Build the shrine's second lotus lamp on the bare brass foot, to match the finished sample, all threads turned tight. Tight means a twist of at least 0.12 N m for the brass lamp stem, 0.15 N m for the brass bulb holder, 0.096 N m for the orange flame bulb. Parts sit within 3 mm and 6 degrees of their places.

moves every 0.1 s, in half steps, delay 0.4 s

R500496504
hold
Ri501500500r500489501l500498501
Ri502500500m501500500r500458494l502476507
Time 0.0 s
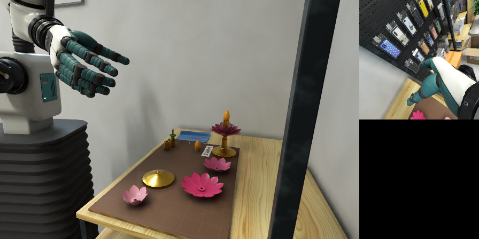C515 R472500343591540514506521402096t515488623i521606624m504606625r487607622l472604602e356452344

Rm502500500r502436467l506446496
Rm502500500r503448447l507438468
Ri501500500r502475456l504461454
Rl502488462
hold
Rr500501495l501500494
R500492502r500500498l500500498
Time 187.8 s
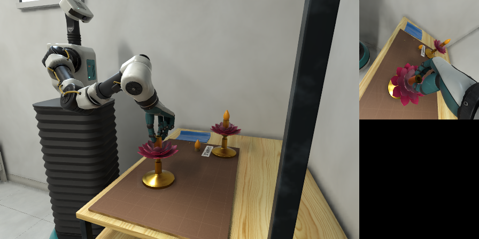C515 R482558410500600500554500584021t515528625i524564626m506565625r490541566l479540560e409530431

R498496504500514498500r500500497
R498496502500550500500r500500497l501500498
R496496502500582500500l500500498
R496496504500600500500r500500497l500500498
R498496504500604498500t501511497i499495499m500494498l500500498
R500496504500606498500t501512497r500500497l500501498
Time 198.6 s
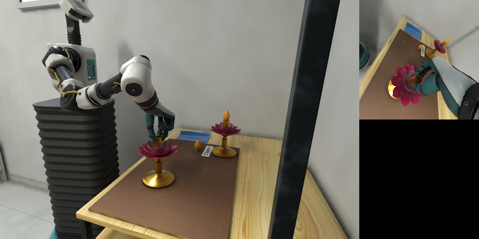C515 R483559410500600500555500584018t515530624i524563626m506564625r490540563l479540557e408530430

R498496504500610498500
R498496504500610498500i498492498r500501497l500500498
R500496504500612500500
R500496504500612500500
R500496504498610500500r499501499l500501499
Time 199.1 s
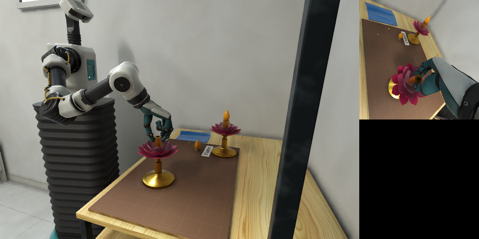C515 R482559410499600500596501528018t515530624i525564626m506564625r490540559l479541554e389541426

R498496502498610500500
R498496502498612502500
R498496502500612502500r500501499l500500499
R498496504498612502500
R498496504498604502500
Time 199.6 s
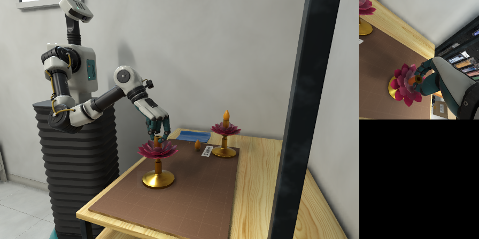C515 R483559410500600501580500440018t515530624i524563626m506563625r490542557l478541552e398553443

R498496504498570502500
hold
hold
hold
R498496502500494500500t501506499i499497499m500498499
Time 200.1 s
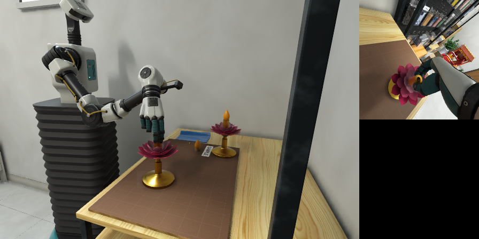C515 R483559410500600500498500400018t514530624i524563626m506563625r490543556l478541551e417549460

R498496502500482500500t499500500i500499500m500500501
R498496502500450500500t500498500i500502500m500502500
R498496502500418500500t500496500i500504500m500504500
R498496502500398500500t500493499i500509499m500508499r500499502l500499501
R498496502500392500500t500493500m500508500r500497503l501497503
